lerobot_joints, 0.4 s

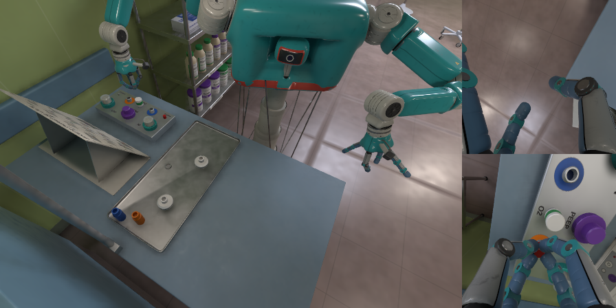R joints 65 142 -118 119 102 -44 31, 72 -626 980, 0 0 -100, 59 -80 0, 7, tips 0 -10 122, 10 0 122, 0 11 122, -11 0 122. L joints 58 56 -63 124 -124 103 25, 418 273 994, 27 28 -92, 66 -75 -3, 36, tips 0 25 124, 96 0 108, 0 -24 123, -96 0 108. Torso joints 535. Base. Camera 841 -187 1578, -59 0 -81, -5 100 3
{"right_j1.pos": 64.6, "right_j2.pos": 142.0, "right_j3.pos": -118.2, "right_j4.pos": 119.0, "right_j5.pos": 102.4, "right_j6.pos": -43.6, "right_j7.pos": 31.0, "right_grip.pos": 6, "right_thumb_x.pos": 0.0, "right_thumb_y.pos": -9.6, "right_thumb_z.pos": 121.9, "right_index_x.pos": 9.5, "right_index_y.pos": 0.0, "right_index_z.pos": 122.2, "right_middle_x.pos": 0.0, "right_middle_y.pos": 11.3, "right_middle_z.pos": 122.0, "right_ring_x.pos": -11.4, "right_ring_y.pos": 0.0, "right_ring_z.pos": 122.0, "left_j1.pos": 58.1, "left_j2.pos": 56.3, "left_j3.pos": -62.5, "left_j4.pos": 123.5, "left_j5.pos": -123.8, "left_j6.pos": 103.1, "left_j7.pos": 24.7, "left_grip.pos": 28, "left_thumb_x.pos": 0.0, "left_thumb_y.pos": 24.9, "left_thumb_z.pos": 123.6, "left_index_x.pos": 96.5, "left_index_y.pos": 0.0, "left_index_z.pos": 108.3, "left_middle_x.pos": 0.0, "left_middle_y.pos": -24.1, "left_middle_z.pos": 123.4, "left_ring_x.pos": -96.3, "left_ring_y.pos": 0.0, "left_ring_z.pos": 108.4, "t1.pos": 534.5, "forward.pos": 0.0, "left.pos": 0.0, "turn_left.pos": 0.0}

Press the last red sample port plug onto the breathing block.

{"right_j1.pos": 55.8, "right_j2.pos": 136.9, "right_j3.pos": -123.4, "right_j4.pos": 107.2, "right_j5.pos": 122.3, "right_j6.pos": -34.0, "right_j7.pos": 13.4, "right_grip.pos": 0, "right_thumb_x.pos": -1.0, "right_thumb_y.pos": 7.0, "right_thumb_z.pos": 111.5, "right_index_x.pos": -14.5, "right_index_y.pos": 3.0, "right_index_z.pos": 104.1, "right_middle_x.pos": -4.0, "right_middle_y.pos": -17.7, "right_middle_z.pos": 98.9, "right_ring_x.pos": 18.5, "right_ring_y.pos": 2.0, "right_ring_z.pos": 98.6, "left_j1.pos": 58.0, "left_j2.pos": 56.3, "left_j3.pos": -62.5, "left_j4.pos": 123.5, "left_j5.pos": -123.8, "left_j6.pos": 103.1, "left_j7.pos": 24.7, "left_grip.pos": 29, "left_thumb_x.pos": 0.0, "left_thumb_y.pos": 24.9, "left_thumb_z.pos": 123.6, "left_index_x.pos": 96.0, "left_index_y.pos": 0.0, "left_index_z.pos": 108.6, "left_middle_x.pos": 0.0, "left_middle_y.pos": -24.9, "left_middle_z.pos": 123.5, "left_ring_x.pos": -96.2, "left_ring_y.pos": 0.0, "left_ring_z.pos": 108.4, "t1.pos": 534.2, "forward.pos": -0.2, "left.pos": 0.0, "turn_left.pos": 0.0}
